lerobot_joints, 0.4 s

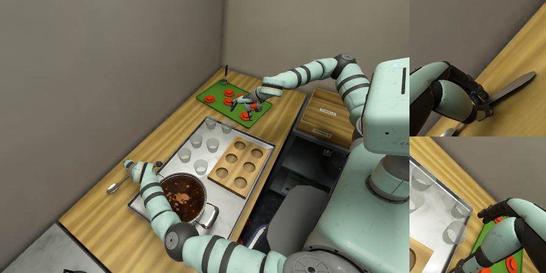R joints 86 78 -70 123 -143 84 -132, 517 -216 182, 0 0 -100, 100 0 0, 81, tips 13 -10 103, 18 89 104, 3 90 105. L joints 67 31 -45 45 38 -43 53, 766 240 17, 27 2 -96, -96 -7 -27, 10, tips 12 -27 105, 18 -49 106, 4 -50 106. Torso joints 199. Base. Camera 218 365 772, 43 -49 -76, -76 -65 -2
{"right_j1.pos": 85.8, "right_j2.pos": 77.7, "right_j3.pos": -69.8, "right_j4.pos": 122.9, "right_j5.pos": -143.5, "right_j6.pos": 84.2, "right_j7.pos": -132.4, "right_grip.pos": 100, "right_thumb_x.pos": 12.6, "right_thumb_y.pos": -10.3, "right_thumb_z.pos": 103.3, "right_index_x.pos": 17.8, "right_index_y.pos": 89.0, "right_index_z.pos": 104.3, "right_middle_x.pos": 3.4, "right_middle_y.pos": 89.6, "right_middle_z.pos": 105.3, "left_j1.pos": 67.2, "left_j2.pos": 31.1, "left_j3.pos": -44.9, "left_j4.pos": 44.5, "left_j5.pos": 37.7, "left_j6.pos": -42.8, "left_j7.pos": 53.3, "left_grip.pos": 12, "left_thumb_x.pos": 12.4, "left_thumb_y.pos": -26.8, "left_thumb_z.pos": 105.0, "left_index_x.pos": 17.9, "left_index_y.pos": -48.7, "left_index_z.pos": 106.0, "left_middle_x.pos": 3.5, "left_middle_y.pos": -49.7, "left_middle_z.pos": 106.3, "t1.pos": 199.1, "forward.pos": 0.0, "left.pos": 0.0, "turn_left.pos": 0.0}

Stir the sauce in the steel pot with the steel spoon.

{"right_j1.pos": 85.8, "right_j2.pos": 77.8, "right_j3.pos": -69.7, "right_j4.pos": 123.1, "right_j5.pos": -143.5, "right_j6.pos": 84.2, "right_j7.pos": -132.3, "right_grip.pos": 100, "right_thumb_x.pos": 12.6, "right_thumb_y.pos": -10.3, "right_thumb_z.pos": 103.3, "right_index_x.pos": 17.8, "right_index_y.pos": 89.0, "right_index_z.pos": 104.3, "right_middle_x.pos": 3.4, "right_middle_y.pos": 89.6, "right_middle_z.pos": 105.3, "left_j1.pos": 67.2, "left_j2.pos": 31.1, "left_j3.pos": -44.9, "left_j4.pos": 44.6, "left_j5.pos": 37.5, "left_j6.pos": -42.9, "left_j7.pos": 53.4, "left_grip.pos": 0, "left_thumb_x.pos": 16.0, "left_thumb_y.pos": -54.4, "left_thumb_z.pos": 92.9, "left_index_x.pos": 16.6, "left_index_y.pos": -31.1, "left_index_z.pos": 97.7, "left_middle_x.pos": 3.6, "left_middle_y.pos": -40.8, "left_middle_z.pos": 101.0, "t1.pos": 199.1, "forward.pos": 0.0, "left.pos": 0.0, "turn_left.pos": 0.0}
